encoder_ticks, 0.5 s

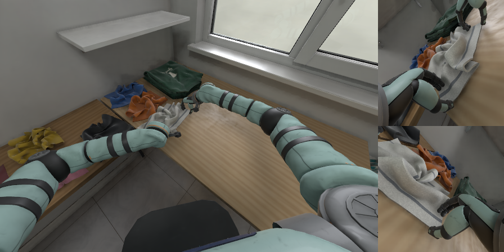R joints 65 38 -59 66 85 -50 11, 639 -120 869, 4 4 -100, 77 63 6, 36, tips 13 16 105, 18 64 106, 4 64 106. L joints 62 30 -69 106 62 -119 136, 482 51 869, 5 1 -100, -96 -26 -5, 35, tips 13 -16 105, 17 -64 105, 4 -63 105. Torso joints 265. Base. Head -12 46. Camera 126 -17 1386, 61 -14 -78, -20 -98 2
2790,2479,1374,2798,3011,1477,2173,36,13,16,105,18,64,106,4,64,106,2749,2392,1262,3249,2757,691,3597,35,13,-16,105,17,-64,105,4,-63,105,265,0,0,2048,1916,2568

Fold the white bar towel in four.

2787,2472,1374,2785,3011,1483,2161,33,13,18,105,17,61,106,4,61,105,2745,2391,1258,3241,2745,704,3591,33,13,-18,105,18,-61,105,4,-61,105,265,0,0,2048,1917,2567
